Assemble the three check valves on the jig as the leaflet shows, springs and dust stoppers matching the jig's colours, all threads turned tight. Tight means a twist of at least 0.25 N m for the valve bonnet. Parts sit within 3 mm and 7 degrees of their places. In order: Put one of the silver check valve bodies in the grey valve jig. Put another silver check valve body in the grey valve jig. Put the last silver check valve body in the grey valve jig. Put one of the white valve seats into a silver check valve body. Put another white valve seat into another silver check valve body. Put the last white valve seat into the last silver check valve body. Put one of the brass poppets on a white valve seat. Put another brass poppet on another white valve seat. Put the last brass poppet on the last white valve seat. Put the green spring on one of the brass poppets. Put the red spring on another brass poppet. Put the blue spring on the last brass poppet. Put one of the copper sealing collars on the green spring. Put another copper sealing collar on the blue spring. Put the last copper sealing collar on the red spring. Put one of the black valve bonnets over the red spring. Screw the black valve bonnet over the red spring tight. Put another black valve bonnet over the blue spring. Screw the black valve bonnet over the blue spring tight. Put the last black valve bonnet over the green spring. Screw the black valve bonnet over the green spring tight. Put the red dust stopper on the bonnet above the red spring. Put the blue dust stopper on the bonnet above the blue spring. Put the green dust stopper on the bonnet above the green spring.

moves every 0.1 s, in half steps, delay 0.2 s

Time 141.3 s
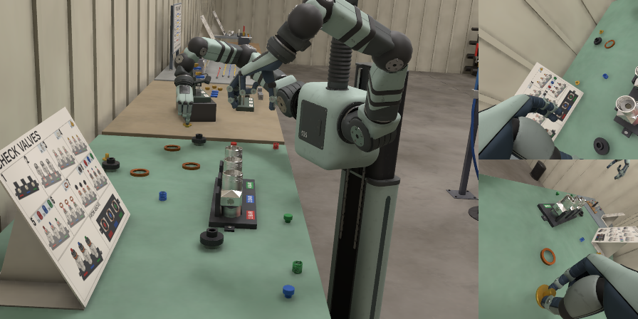C517 R464604709500600502512502401002t512528605i513548606m505537556r492535550e509556774 L512554547500600500599500483066t513500605i520421606m505422606r492466555e589526576

R555470391
R555470391
R555472391
R556474389
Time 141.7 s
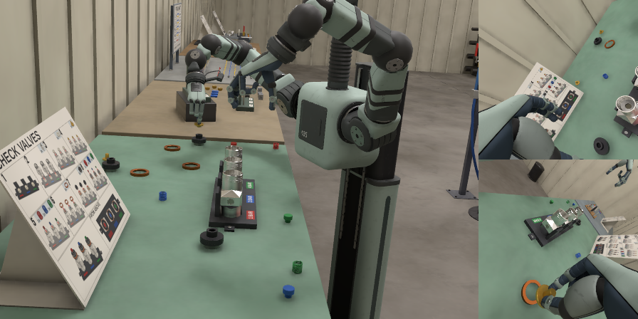C517 R475597686500600502512502401002t512528605i513548606m505537556r492535550e505552768 L512554547500600500599500483066t513500605i520421606m505422606r492466555e590526576

R556474389
R556474389
R554476388
R553480390t502507498r500500499
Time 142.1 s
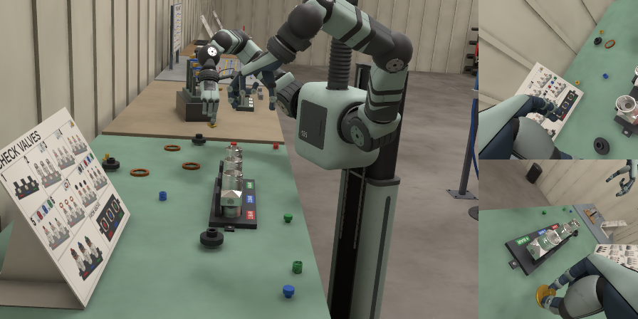C517 R487592662500600502512502401002t512528605i513548606m505537556r492535550e501542754 L512554547500600500599500483066t513500605i520421606m505422606r492466555e590526576

R554486393497500501500
R552492398
R539504426
R525514459
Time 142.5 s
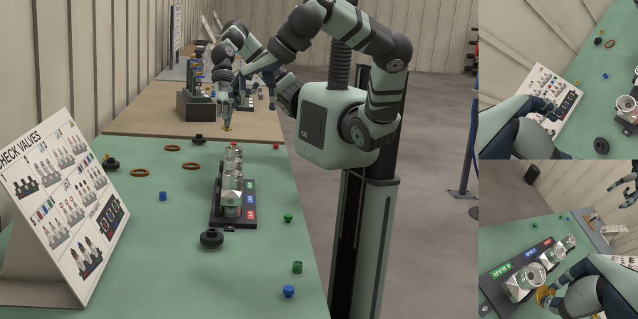C517 R498588637500600501512501401002t513528605i513548606m505537556r492535549e499532733 L512554547500600500599500483066t513500605i520421606m505422606r492466555e590526576

R511510485
R503502499
hold
hold
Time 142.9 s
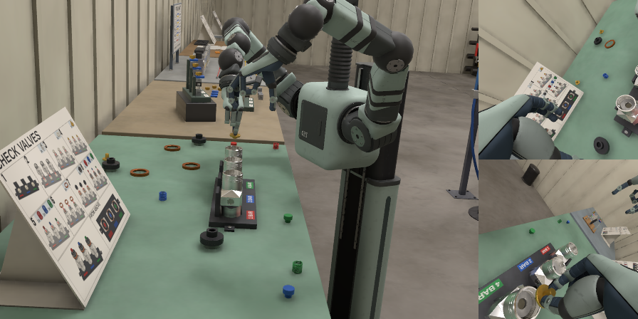C517 R503590628500600501512501401002t513528605i513548606m505537556r492535549e499530722 L512554547500600500599500483066t513500605i520421606m505422606r492466555e590526576

hold
hold
R500500504
R498500505
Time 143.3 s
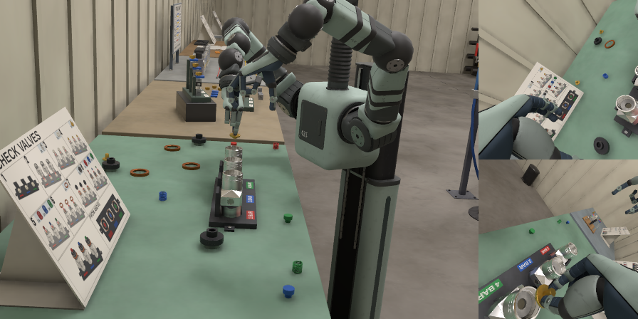C517 R503590628500600501512501401002t513528605i513548606m505537556r492535549e499530722 L512554547500600500599500483066t513500605i520421606m505422606r492466555e590526576

hold
hold
hold
R502510505
R504524506
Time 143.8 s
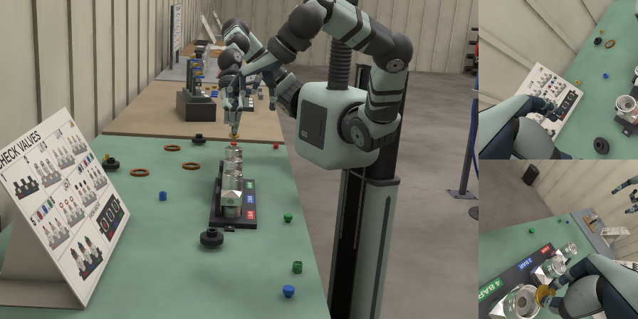C517 R502590629500600501512501401002t513528605i513548606m505537556r492535549e499531722 L512554547500600500599500483066t513500605i520421606m505422606r492466555e590526576

R504536506
R504540506
R502534505e481520498
R500524504497500501500e486518498
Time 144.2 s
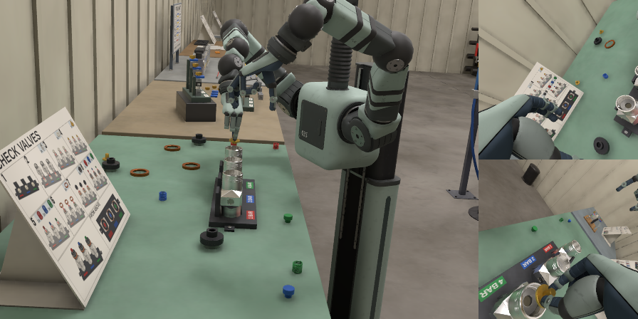C517 R503595629500600501512501401002t513528605i513548606m505537556r492535549e498532722 L512554547500600500599500483066t513500605i520421606m505422606r492466555e590526576

R501518503
R503514503
R503508503
hold
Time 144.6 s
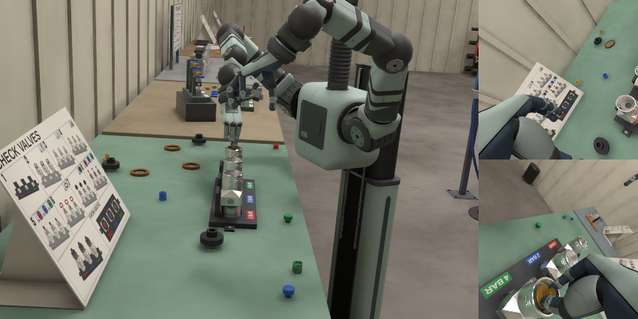C517 R503601629500600500512500401002t513528605i513548606m505537556r492535549e495535722 L512554547500600500599500483066t513500605i520421606m505422606r492466555e590526576

hold
hold
Rt500503499i501496499
Rt500501500i500499500
Rt500499500i500501500
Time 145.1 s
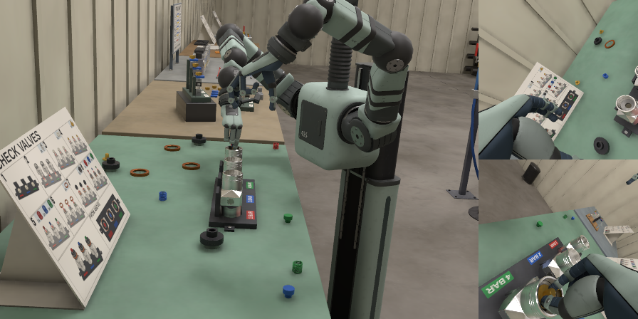C517 R503603630500600500512500401002t513528605i513548606m505537556r492535549e495535722 L512554547500600500599500483066t513500605i520421606m505422606r492466555e590526576

hold
Rt500499500i500501500
Ri500501500
Rt500496500i499505500
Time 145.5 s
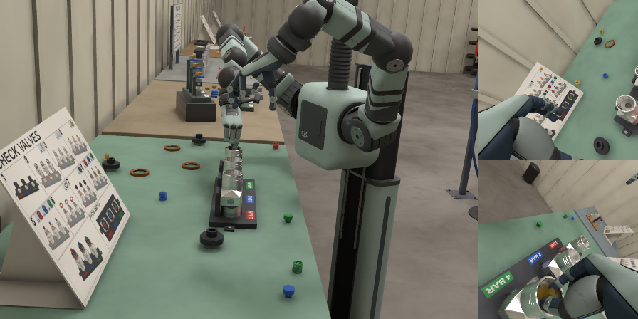C517 R503603629500600500512500401004t513526605i513550606m505537556r492535549e495535722 L512554547500600500599500483066t513500605i520421606m505422606r492466555e590526576

Ri499504500
Ri499504500
hold
Rt500496500i499505500
Rt500495500
R501490503i499506500
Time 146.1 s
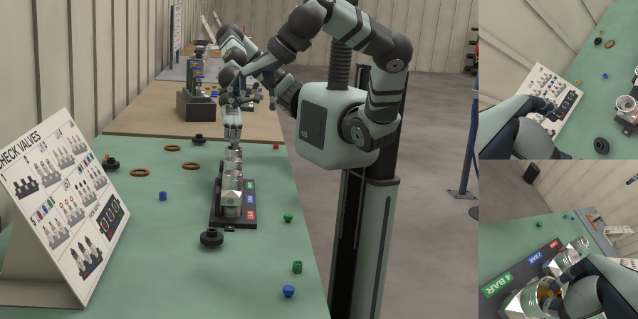C517 R503602630500600500512500401006t513526604i513550606m505537556r492535549e495535722 L512554547500600500599500483066t513500605i520421606m505422606r492466555e590526576

R499470502t501494501i499507501
R476464514500506500500t500491501i499510500m500500502r500499503
R434474534500516500500t500496500i500505500r500499504
R403490551500522500500t499501500i500500499r500499505
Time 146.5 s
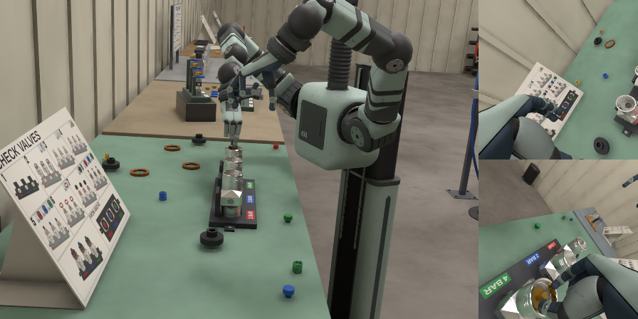C517 R502599630500600500511500401013t513521605i512556606m505537556r492535549e496534722 L512554547500600500599500483066t513500605i520421606m505422606r492466555e590526576

R390504556500524500500t499504500i500497500m500500502
R387514557500524500500i500497500r500500502
R390518556500524500500t500502500m500500502e484528530
R390518556500524500500m500500502e485528524
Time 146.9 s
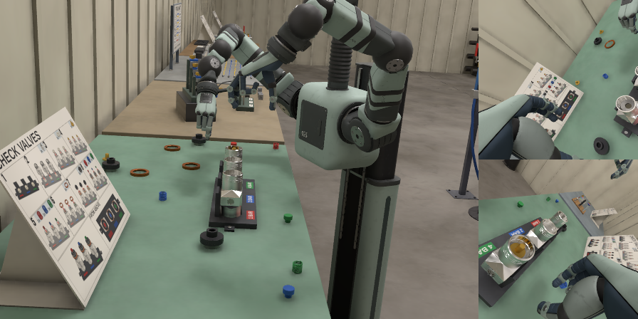C517 R481598640500600500495500400014t513521605i512558605m505537558r492533554e495536731 L512554547500600500599500483066t513500605i520421606m505422606r492466555e590526576

R390518556500526500500e486524516
R390520556502526501500m500500502e487522510
R391520554501524503500
R391522554499524502500m500500502
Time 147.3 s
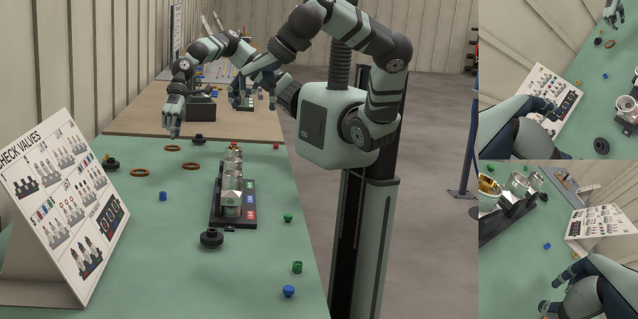C517 R456602652501600500476500403012t513522605i512557605m506536560r492534555e493542738 L512554547500600500599500483066t513500605i520421606m505422606r492466555e590526576

R391522554500526500500
R392524555500526500500
R393526553499524502500
R394528552501524503500
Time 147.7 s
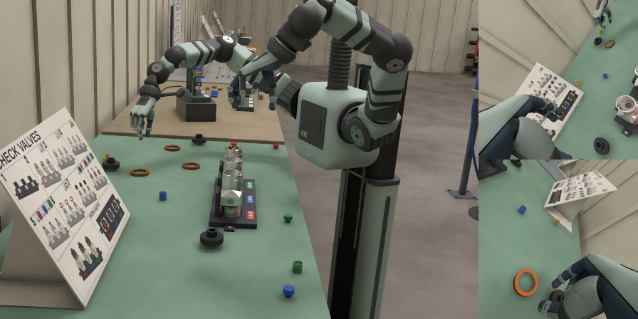C517 R431607664501600500458500409012t513522605i512557605m506536562r492534555e489546737 L512554547500600500599500483066t513500605i520421606m505422606r492466555e590526576

R396534552501524503500
R415536543499522502500
R446534529499516502500
R474522515499508502500
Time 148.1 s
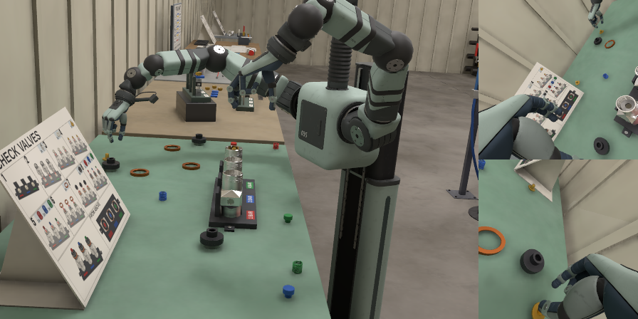C517 R408615676500600500442500418012t513522605i512557605m506536563r492534555e484554729 L512554547500600500599500483066t513500605i520421606m505422606r492466555e590526576

R493508506
R502500501500502500500
hold
hold
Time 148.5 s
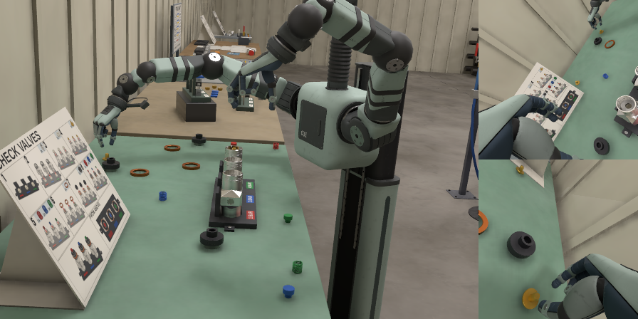C517 R402619679500600500438500422012t513522605i512557605m506536563r492534555e481560726 L512554547500600500599500483066t513500605i520421606m505422606r492466555e590526576

R501518498
R502536496502500501500
R502540496
R501534498
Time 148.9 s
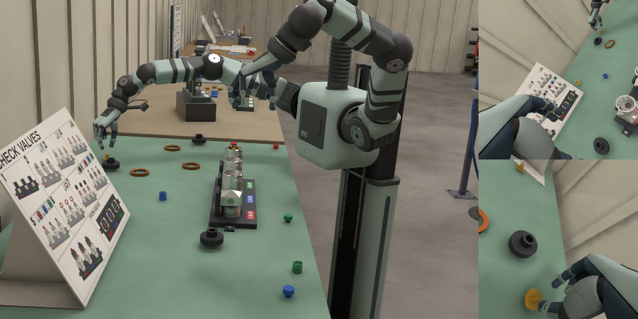C517 R402622678501600500438500422012t513522605i512557605m506536563r492534555e481560725 L512554547500600500599500483066t513500605i520421606m505422606r492466555e590526576

R502520501
hold
hold
Rt500502500i500498500
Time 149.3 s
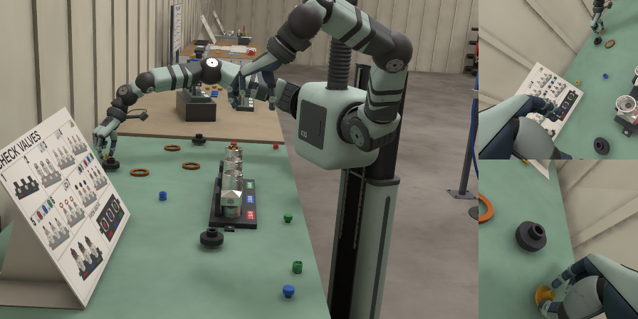C517 R402628677500600501437501422012t513522605i512557605m506536563r492534555e480564725 L512554547500600500599500483066t513500605i520421606m505422606r492466555e590526576

Rt500505500i500495500
Rt500505500
Rt500505500i501495500
Rt500505500i501495500
Rt500505500i501495500
